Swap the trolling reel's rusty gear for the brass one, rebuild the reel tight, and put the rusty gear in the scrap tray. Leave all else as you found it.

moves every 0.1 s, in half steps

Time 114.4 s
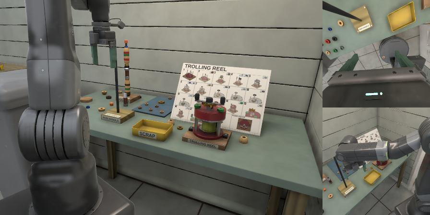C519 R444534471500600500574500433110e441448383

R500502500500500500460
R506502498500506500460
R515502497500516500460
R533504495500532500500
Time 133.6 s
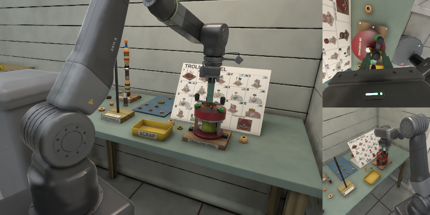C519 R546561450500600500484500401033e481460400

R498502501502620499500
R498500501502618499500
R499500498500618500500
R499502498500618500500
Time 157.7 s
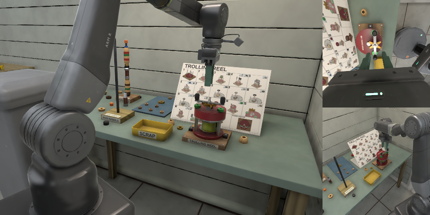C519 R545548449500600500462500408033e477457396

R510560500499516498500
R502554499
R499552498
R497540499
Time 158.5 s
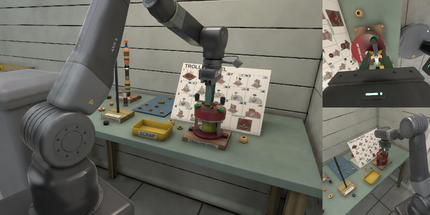C519 R546564450500600500455500411033e482460401

hold
hold
hold
hold
R500490500
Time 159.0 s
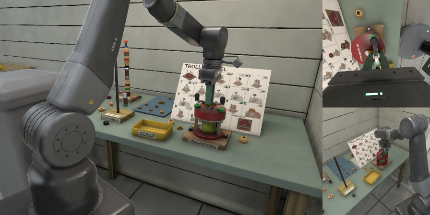C519 R546564450500600500455500411021e482460401

R500478500
R497472499
R494474502500496500500
R482484512500490500500
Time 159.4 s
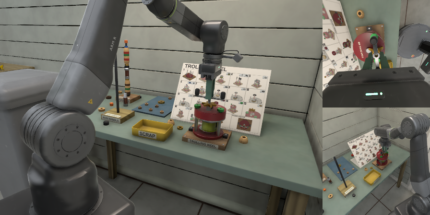C519 R546558450500600500456500410021e480459399

R466494528500484500500
R445506544500476500500
R432516556500470500500
R423522561500468500500
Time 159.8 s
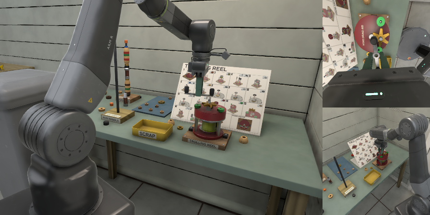C519 R535559459501600500472500404021e475458402

R422524563501468502500
R420524564501468502500
R420526564500468500500
R422530563500468500500
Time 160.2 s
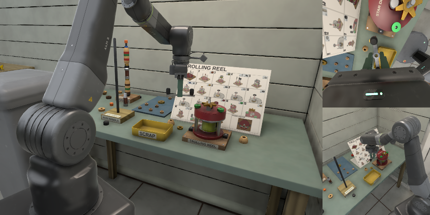C519 R518564473501600500496500400021e469460409

R423534561501468502500
R425540560501466502500
R427548556500466500500
R432558553500464500500
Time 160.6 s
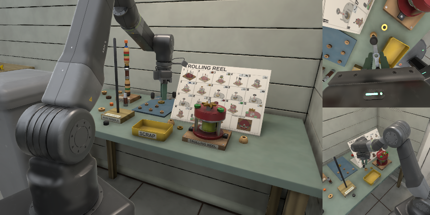C519 R503571485500600500518500402021e463465418

R439566549501462502500
R450578541501462502500
R462584530502464499500
R476578518502470499500
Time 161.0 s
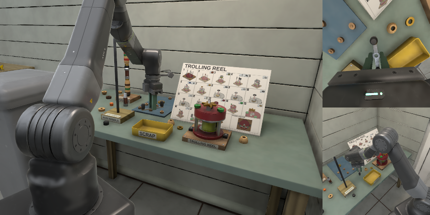C519 R490589496500600500548500412021e460473430

R487566506501478502500
R497554499
R501544497500496500500
R502530499
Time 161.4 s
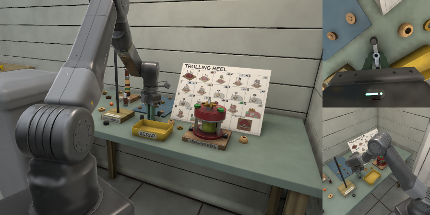C519 R489601497500600500557500418021e460479436

R500520500500500500514
hold
R499504498
hold
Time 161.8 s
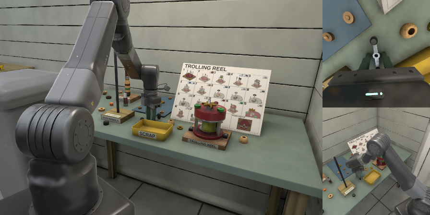C519 R489604497500600500557500418035e461480437

hold
hold
R501492497
R501480497
R499462498
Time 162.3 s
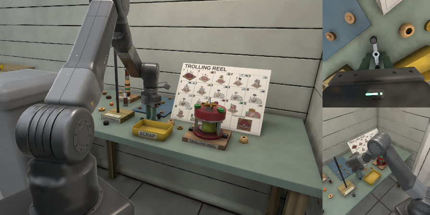C519 R489602497500600500557500418035e460479436

R499452498500502500530
R501452497500510500500
R505456497500520500500
R510444491500538500500
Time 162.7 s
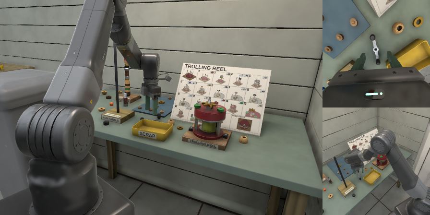C519 R489590496500600500547500412065e460474431

R521430481500554500500
R536426468500566500500
R550430456500572500500
R562438449500574500500
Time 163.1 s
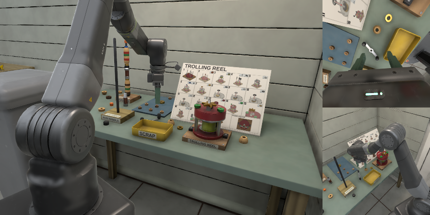C519 R498574489500600500499500400065e462466421

R568448444500572500500
R572458439500568500500
R574466438499566498500
R576472437499564498500
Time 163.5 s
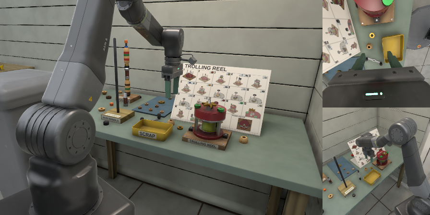C519 R514565476500600500449500414065e467461411

R577476436500562500500
R577478436500560500500
R577480436500560500500
R577480436500562500500
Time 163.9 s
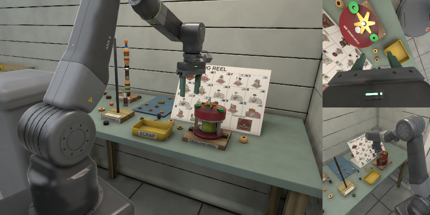C519 R531560462500600501416500446065e473459404

R576482437499562498500
R566490444499558498500
R554496454500550500500
R536504471500534500500
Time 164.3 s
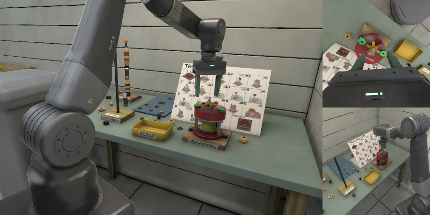C519 R545557451500600501401500484065e479458399

R519514485499520498500
R506528494499510498500
R501538497
R499534498
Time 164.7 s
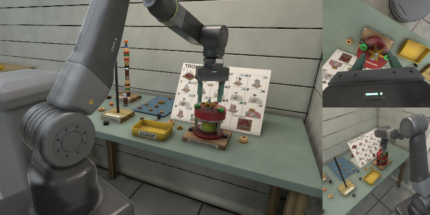C519 R546564450500600500400500491065e482460400

R498524501500500500460
R498512501500500500460
R500506500500500500460
R499502498
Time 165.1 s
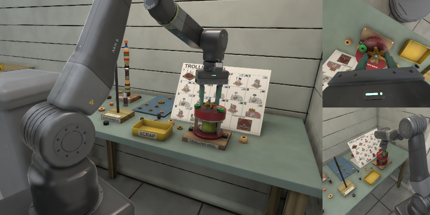C519 R546566450500600500400500491048e483461401

R499500498500498500460
R499500498500500500490
R499500498500500500490
R499500498500500500490
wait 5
R499500498500452500500
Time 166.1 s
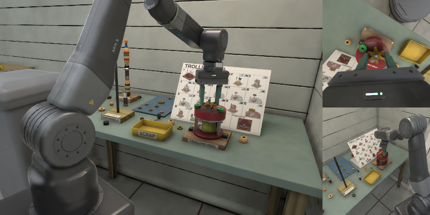C519 R546566450500600500400500491047e483461401

R499500498500402500500
R500500500500384500500
R500500500500384500500
R499500498500384500500
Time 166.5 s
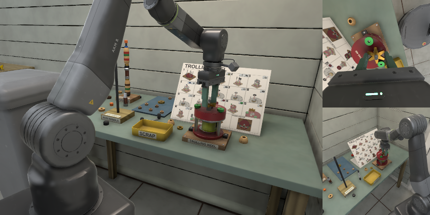C519 R546566450500600500437500423047e482461401

R499500498500384500500
R499500498500384500500
R499500498500384500500
R499500498500384500500
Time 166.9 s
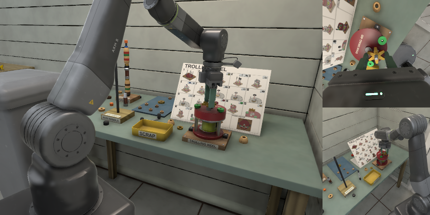C519 R546566450500600500508500400047e482461401

R499500498500384500500
R499500498500384500500
R499500498500384500500
R499500498500384500500
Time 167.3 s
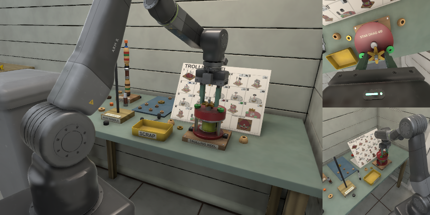C519 R546566450500600500587500451047e482461401

R499500498500384500500
R499500498500384500500
R499500498499384498500
R499500498499384498500
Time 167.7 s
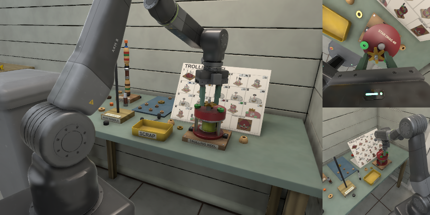C519 R546566450500600500593500536047e482461401

R499500498499384498500
R499500498499382498500
R499500498499382498500
R499500498499384498500
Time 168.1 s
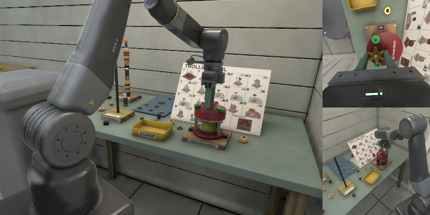C519 R546565450500600500532500595047e482461401

R499500498500384500500
R499500498500384500500
R499500498500392500516
R500500500500432500500
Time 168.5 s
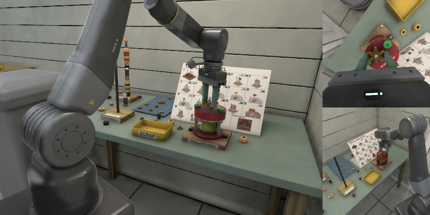C519 R546565450500600500450500587047e482461401

hold
hold
R499502498500500500500
hold
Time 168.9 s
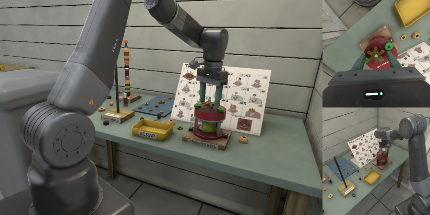C519 R546565450500600500441500581063e483461401

hold
hold
R498500501500548500500
R498500501500598500500
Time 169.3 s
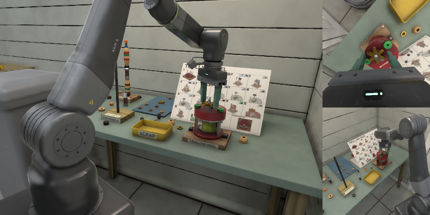C519 R546565450500600500463500593063e482461401

R499502498500616500500
R499502498500616500500
R499500498500616500500
R500500500500616500500
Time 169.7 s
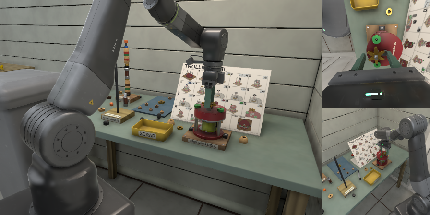C519 R546565450500600500547500588063e482461401

R500502500500616500500
R499502498500618500500
R499500498500618500500
R499500498500616500500
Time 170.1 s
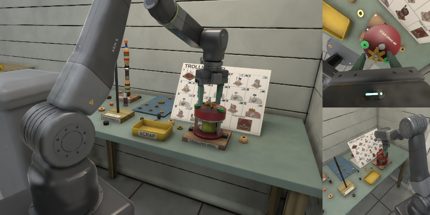C519 R546565450500600500598500519063e482461401

R500502500500616500500
R500502500500616500500
R499502498500616500500
R499500498500616500500
